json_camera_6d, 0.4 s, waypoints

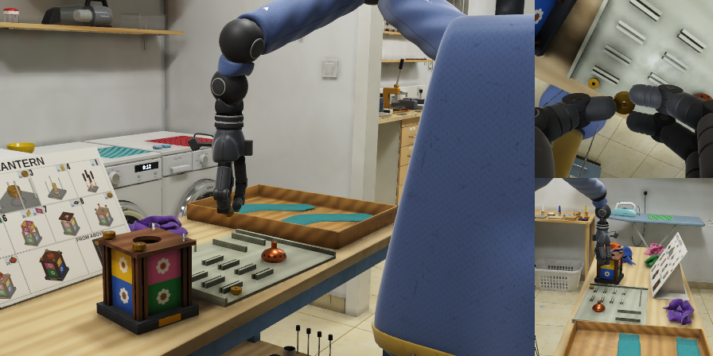R -83 69 1408, -2 98 20, 16 -20 97, 11, tips 0 -19 159, 15 14 160, -15 14 160. Camera 506, 2 -98 -19
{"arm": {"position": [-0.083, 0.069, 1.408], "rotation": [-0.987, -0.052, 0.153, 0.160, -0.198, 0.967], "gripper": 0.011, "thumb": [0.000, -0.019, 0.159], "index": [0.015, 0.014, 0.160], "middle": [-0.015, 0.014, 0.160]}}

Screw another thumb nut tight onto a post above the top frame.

{"arm": {"position": [-0.120, 0.048, 1.315], "rotation": [-0.938, 0.042, -0.343, -0.345, -0.186, 0.920], "gripper": 0.000, "thumb": [0.000, -0.014, 0.156], "index": [0.015, 0.009, 0.158], "middle": [-0.015, 0.009, 0.157]}}
